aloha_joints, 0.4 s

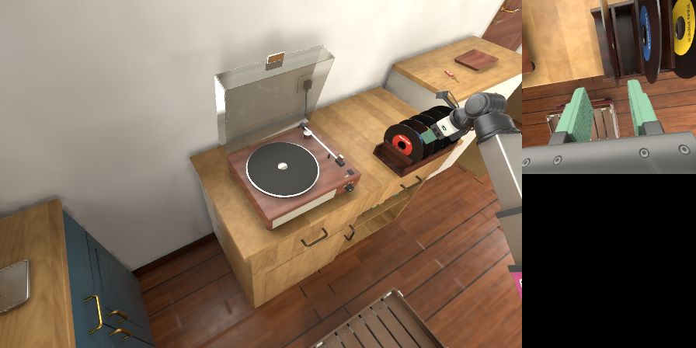R joints 27 109 106 169 11 -87 -25, 705 -347 217, 42 0 -91, 0 -100 0, 42. Camera 401 499 828, 56 -31 -77, -49 -87 0
[0.465, 1.901, 0.106, 0.169, 0.185, -1.511, -0.439, 0.45]

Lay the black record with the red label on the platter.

[0.456, 1.845, 0.121, 0.183, 0.184, -1.453, -0.441, 0.30]
